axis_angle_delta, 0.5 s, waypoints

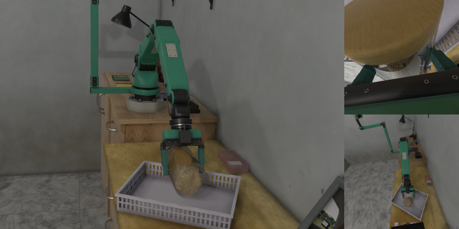R 690 -4 842, 45 0 -89, 1 100 0, 99. Camera 1659 -310 1314, -93 25 -28, 24 97 6

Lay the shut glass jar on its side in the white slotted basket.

position: 0.2 -0.1 -4.4; rotation: 0.20 -0.97 0.16 0.2; gripper: 8.0
